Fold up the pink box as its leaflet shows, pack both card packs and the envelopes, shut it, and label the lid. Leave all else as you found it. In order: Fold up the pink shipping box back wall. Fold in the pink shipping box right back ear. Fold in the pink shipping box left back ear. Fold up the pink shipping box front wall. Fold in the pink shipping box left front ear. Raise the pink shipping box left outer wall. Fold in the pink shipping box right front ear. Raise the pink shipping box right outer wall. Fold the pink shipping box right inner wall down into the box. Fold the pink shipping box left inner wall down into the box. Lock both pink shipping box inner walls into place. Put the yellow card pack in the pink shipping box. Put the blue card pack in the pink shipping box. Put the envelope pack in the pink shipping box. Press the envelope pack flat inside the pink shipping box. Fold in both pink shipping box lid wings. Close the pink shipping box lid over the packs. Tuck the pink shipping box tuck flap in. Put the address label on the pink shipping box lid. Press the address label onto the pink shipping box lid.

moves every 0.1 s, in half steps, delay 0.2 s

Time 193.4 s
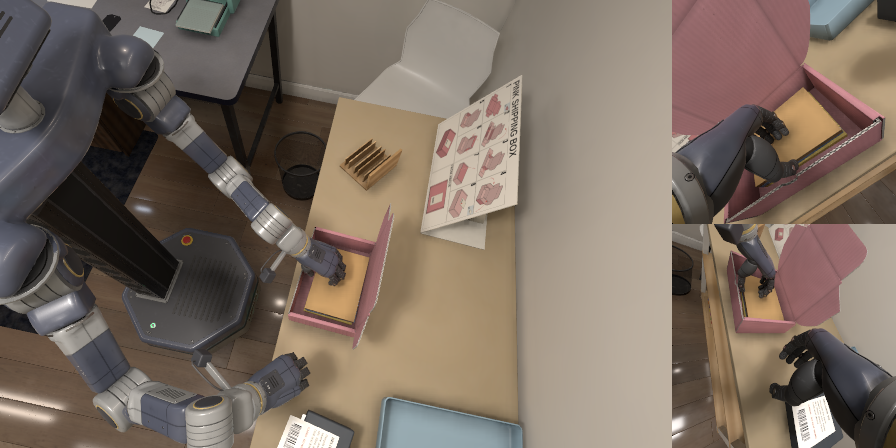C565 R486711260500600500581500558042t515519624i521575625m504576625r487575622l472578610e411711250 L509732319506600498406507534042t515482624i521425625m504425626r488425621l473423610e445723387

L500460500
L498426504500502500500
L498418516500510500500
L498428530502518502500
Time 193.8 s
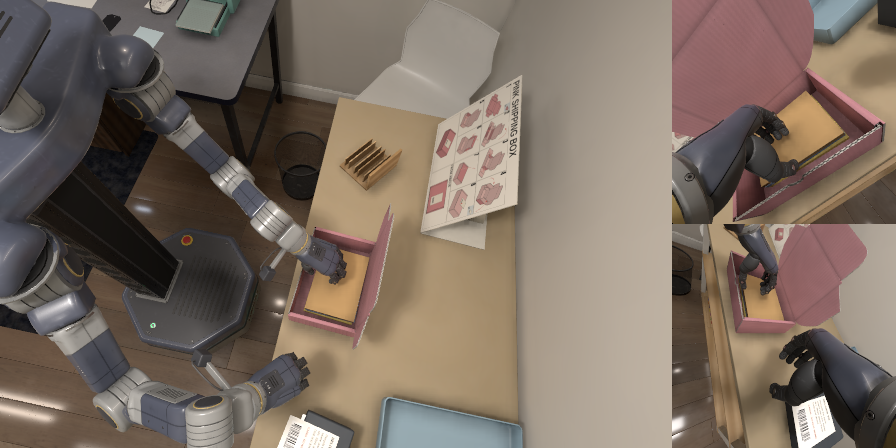C565 R486711260500600500581500558042t515519624i521575625m504576625r487575622l472578610e411711250 L509724319506600498406507535042t515482624i521425625m504425626r488425621l473423610e448720385

L497450544502524504500
L497470550502528504500
L497484552502530504500
L497486552502532504500
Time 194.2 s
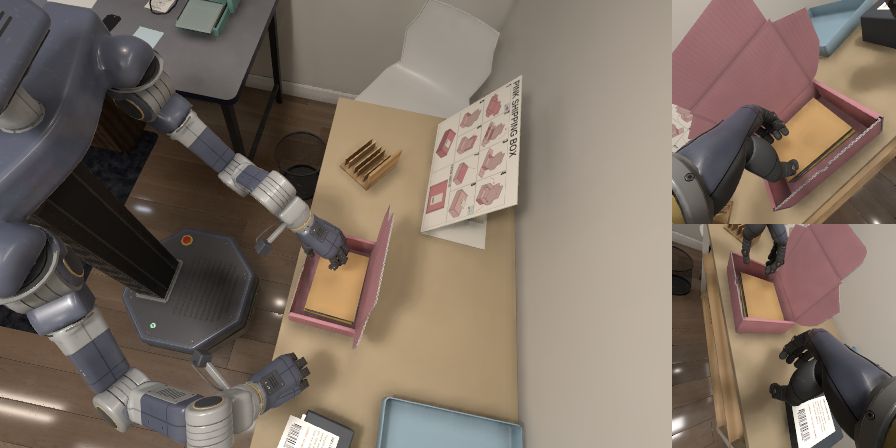C565 R486711260500600500581500558042t515519624i521575625m504576625r487575622l472578610e411711250 L508712328504600498414505550042t515482624i521425625m504425626r488425621l473423610e453717387

L497486552502532504500
L497488548502528504500
L496492530502516504500
L498496512502506502500
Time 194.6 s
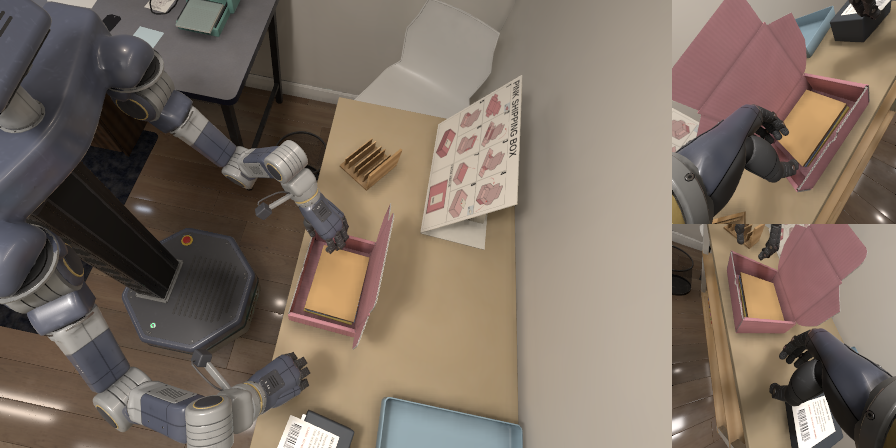C565 R486711260500600500581500558042t515519624i521575625m504576625r487575622l472578610e411711250 L508710338501600499428501569042t515482624i521425625m504425626r488425621l473423610e454717393

hold
hold
hold
hold
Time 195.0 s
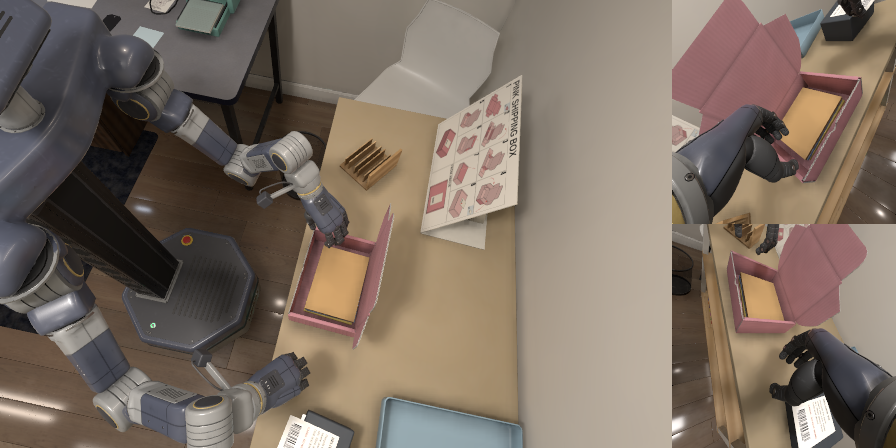C565 R486711260500600500581500558042t515519624i521575625m504576625r487575622l472578610e411711250 L508709340500600500429500571042t515482624i521425625m504425626r488425621l473423610e455717393

L498500502
hold
L498500500
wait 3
R502478506504512490500t500491500i500508500m500508500r500509500l500508500 L504522496504512502500
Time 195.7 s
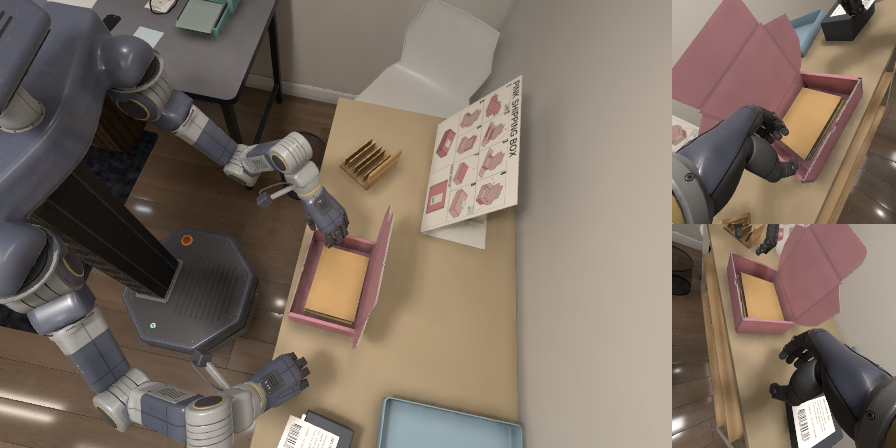C565 R486711260500600500581500558042t515519624i521575625m504576625r487575622l472578610e411711250 L507709340500600500429500571042t515482624i521425625m504425626r488425621l473423610e455717393

R506458510508524482500t500483500i500517500m500517500r500516500l500516498 L512544490508524506500
R508450510508528478500t500476500i500523500m500523500r500521500l500520495 L514552486508528508500
R508452512508526478500t500477499i500522499m500522500r500522500l500516494 L514550486508528506500
R508452512508526478500l500510495 L514550486508528506500
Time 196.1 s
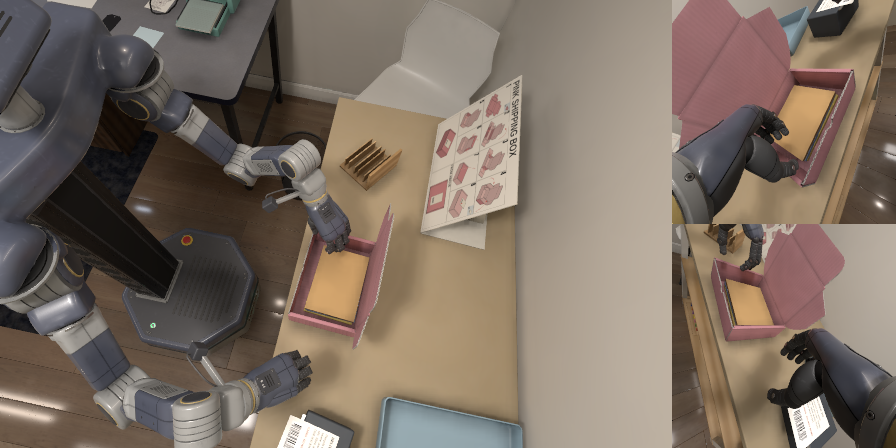C565 R488704261511599504588488546076t515502625i521592626m504592626r487591622l472594607e410713252 L510717337496600505440494580042t515482624i521425625m504425626r488425621l473423610e455717394

R508452512508528478500r500508499 L512550486508526506500
R508452512508528478500l500503498 L508546490506518504500
R512454514508526478500 L504540496502510500500
R520452516506526480500 L500534500500504500500
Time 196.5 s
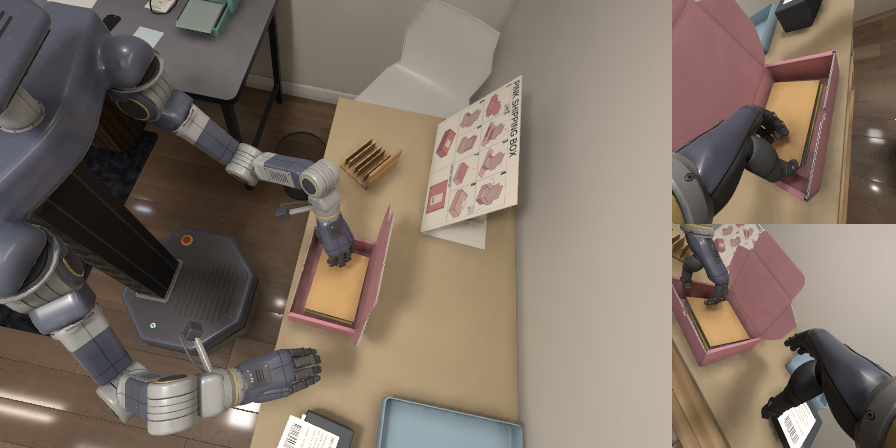C565 R490693264529596505592471525096t515488623i521606624m504606626r487606622l472603603e409715255 L512728335494599512456486589042t515482624i521425625m504425626r488425621l473423610e457715393

R530452518506528480500 L498526502
R552454521504526480500 L498518502
R574456527502524484500 Li500498501
R588460529500522486500 Li500497501
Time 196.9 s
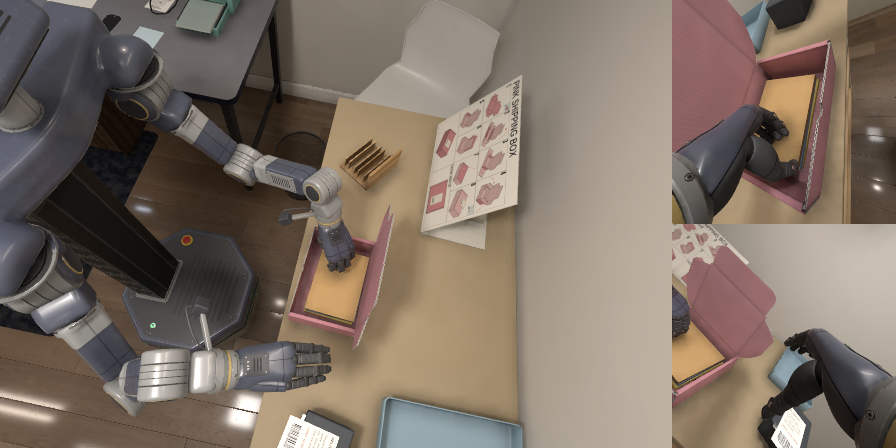C565 R498683267544590502590456505096t515488623i521606624m504606626r487607621l473601604e414715257 L513732334495599511458488590040t515482624i521427624m504427625r488425621l473423610e455717394

R592462527498522486500 Lm499497501
R592462527498522486500e560464511 L496516506i500495502m499496501
R590464531498520486500e560462515 Li500494502
R587476543498518486500 Li500493502m500495501
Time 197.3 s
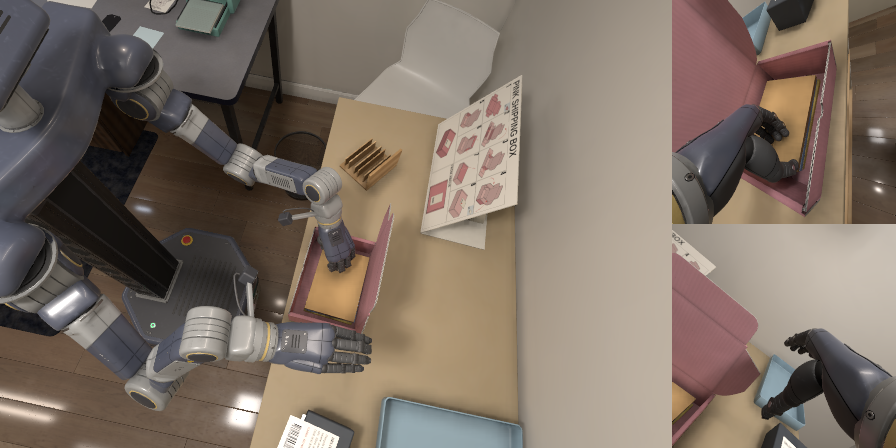C565 R519674272553585494584447490096t515488623i521606624m504606626r487607621l473601604e428707259 L513732334495599511458488590039t515482624i521428625m504427625r488425621l473423610e455717394

R579494557498516486500
R559518571498510486500 Li500492501
R539538577496504486500
R523554556496500488500 Li500491501
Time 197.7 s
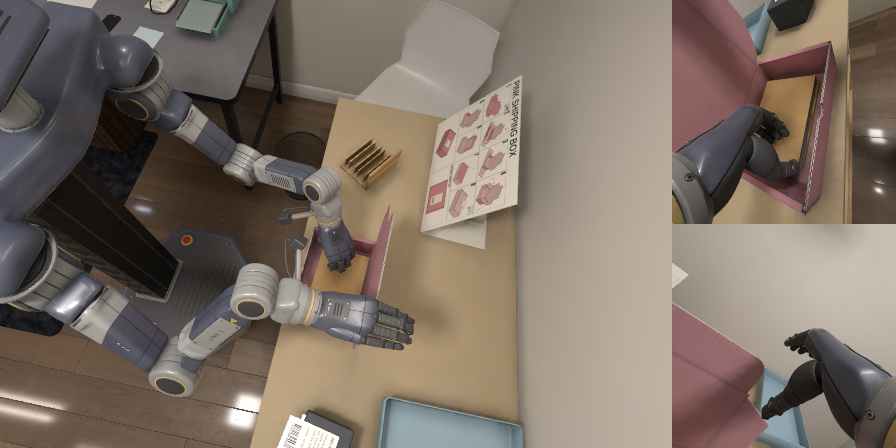C565 R535672284560579487577439482096t515488623i521606624m504606626r487607621l473601604e438704267 L513732334495599510458489590041t515482624i521428625m504424625r488425621l473423610e455717394

R512560528498498490500 Lm500498501
R504540506 Li500491501
R500514500500500498500
Li500490501m500499501
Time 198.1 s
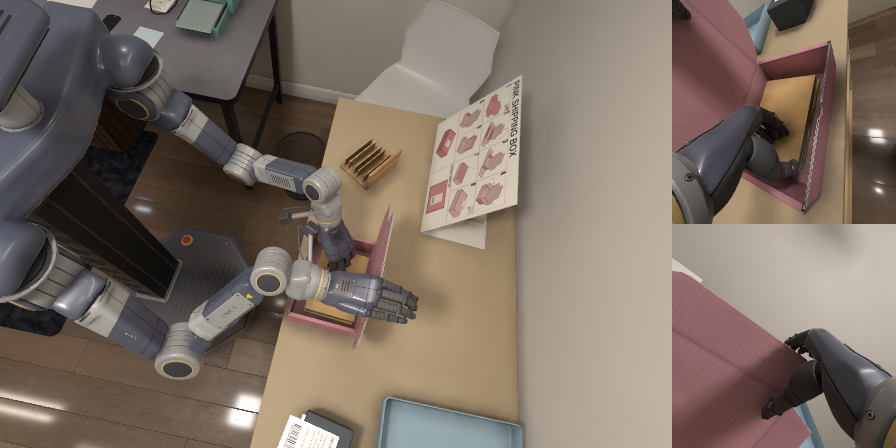C565 R539682292565574486573433483096t515488623i521606624m504606626r487607621l473601604e433711272 L513732334495599510458489590041t515482624i521427625m504424625r488425621l473423610e455717394

hold
Li500489501
hold
R502500498
Li500488501m500500501
R502500498
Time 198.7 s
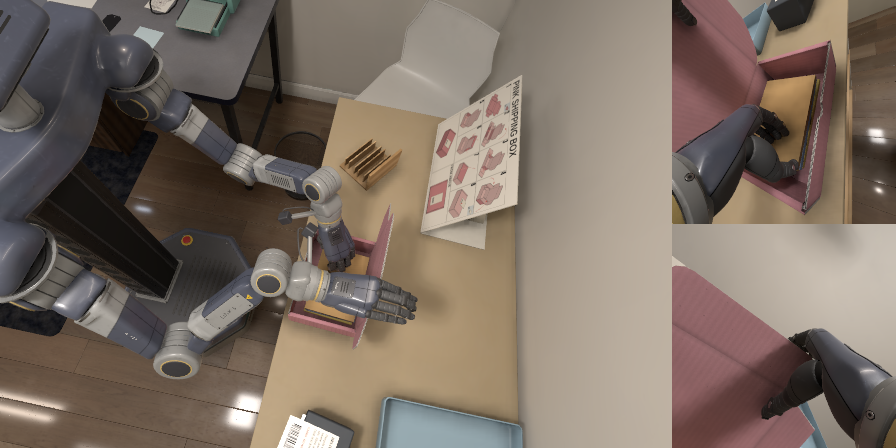C565 R539683292565574485572433483096t515488623i521606624m504606626r487607621l473601604e433712272 L513732334495599510458489590041t515482624i521427625m504424625r488425621l473423610e455717394

Li500487501
hold
Lm500501502
R490508502498500496500 Li500486501
R470520508496502488500e462532505
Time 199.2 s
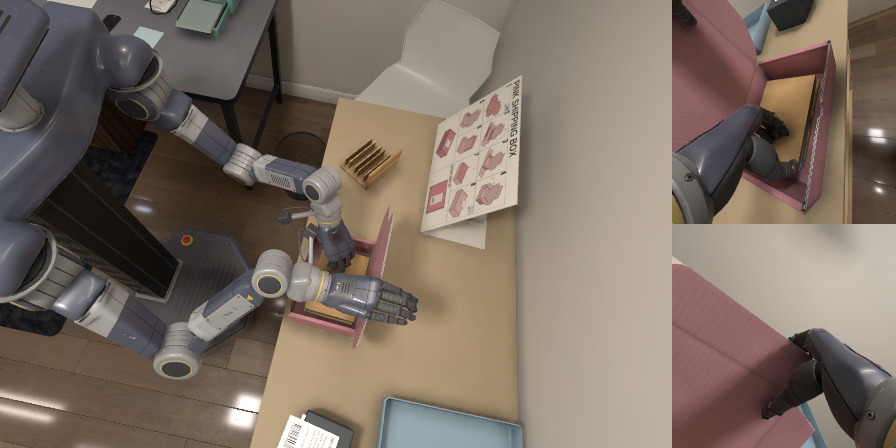C565 R539683292565574485572433483096t515488623i521606624m504606626r487607621l473601604e433711272 L513732334495599510458489590042t515482624i521426625m504424625r488425621l473423610e455717394

R462528513496502480500
R468528512496500476500 Lm500500501
R484540506494500474500
R500552500494500472500 Li500491500m500501500
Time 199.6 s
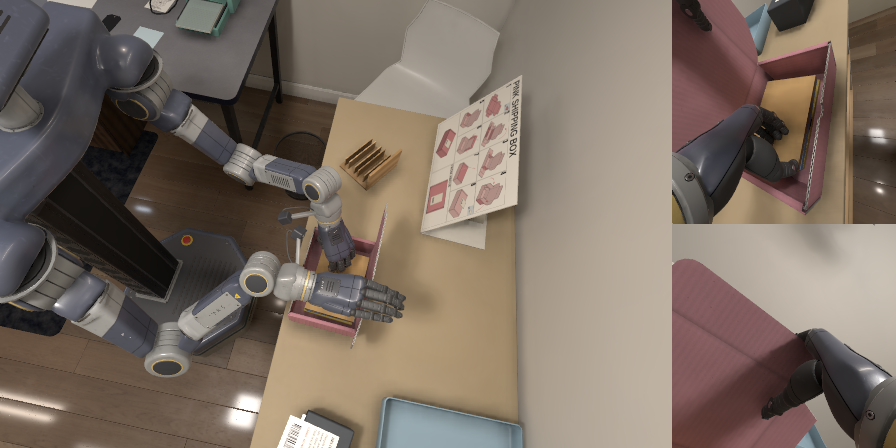C565 R532686294575564483562423485096t515488623i521607624m504606626r487607621l473601604e423720275 L513732334496599510458489590043t515482624i521422626m504424626r488425621l473423610e455717394

R516568496494502474500
R534584490494502478500 Li501493500
R536564492492500480500e478512516 Li501495500m500501499
R518532498 Li501495501
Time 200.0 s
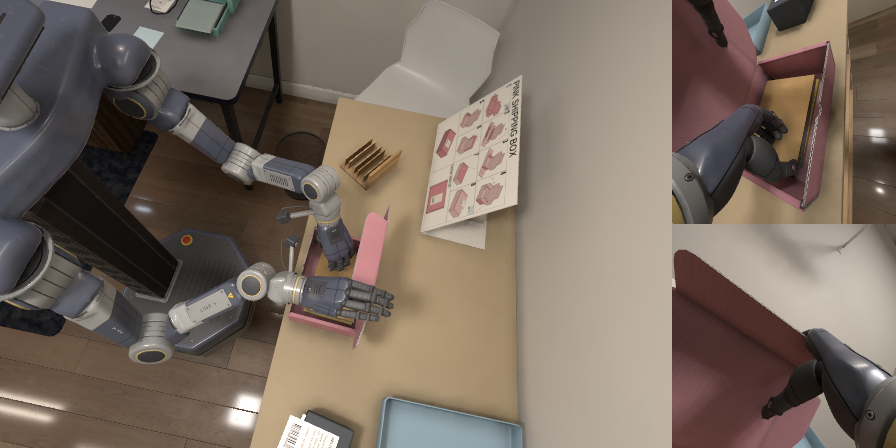C565 R534695293586547480545412488096t515488623i521606624m504606626r487607621l473601604e412727282 L513732334496599510458489590043t515482624i521421625m504426626r488425621l473423610e455717394

R498498500500500500500 Li500495501m500499500
R482468502504500512500i500498501 Lm500499500
R474446502504500520500 Li500495501
R476442496504500524500
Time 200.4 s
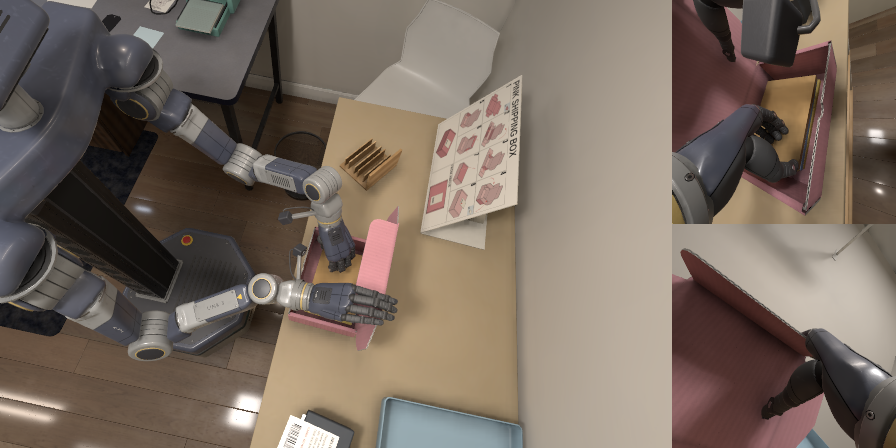C565 R535695293586546480545411488096t515488623i521606624m504606626r487607621l473601604e411727281 L513732334495599510458489590043t515482624i521423625m504426625r488425621l473423610e455717394

R480446490504500528500i501500500 Li500496502
R488466494504498520500i500501500
Li500496501
Ri500502499 Li500496501
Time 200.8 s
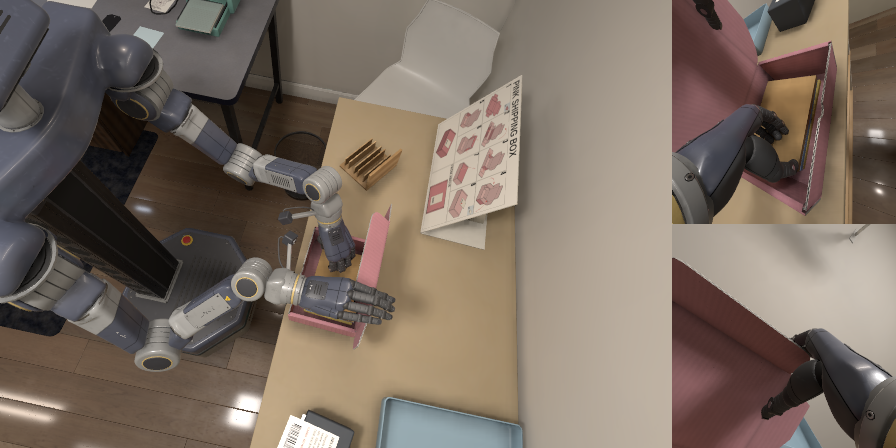C565 R530685292577561482559421486096t515488623i521604625m504606626r487607621l473601604e419722275 L513732334495599510458489590042t515482624i521424626m504425625r488425621l473423610e455717394

hold
Ri500501500
Li500497500
R500500502
hold
